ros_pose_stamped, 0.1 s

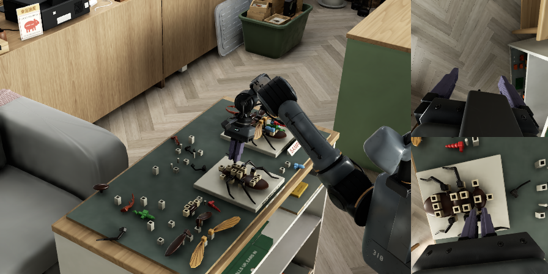R 85 -738 934, 26 11 -96, 40 -91 0, 13. L 462 -37 707, 0 0 -100, 0 -100 0, 94. Base. Camera 1135 634 2110, -47 -70 -54, -84 55 2
right_pose: {position: {x: 0.0847, y: -0.7381, z: 0.9344}, orientation: {x: -0.968, y: -0.205, z: -0.140, w: 0.029}}
right_gripper: {position: 0.0125}
left_pose: {position: {x: 0.4617, y: -0.0369, z: 0.7070}, orientation: {x: 1.000, y: 0.000, z: 0.000, w: 0.000}}
left_gripper: {position: 0.0940}
base: {forward: 0.0000, left: 0.0000, turn_left: 0.000}

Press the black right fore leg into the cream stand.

right_pose: {position: {x: 0.0853, y: -0.7384, z: 0.9338}, orientation: {x: -0.969, y: -0.203, z: -0.138, w: 0.028}}
right_gripper: {position: 0.0000}
left_pose: {position: {x: 0.4615, y: -0.0366, z: 0.7069}, orientation: {x: 1.000, y: 0.000, z: 0.000, w: 0.000}}
base: {forward: 0.0000, left: 0.0001, turn_left: 0.000}
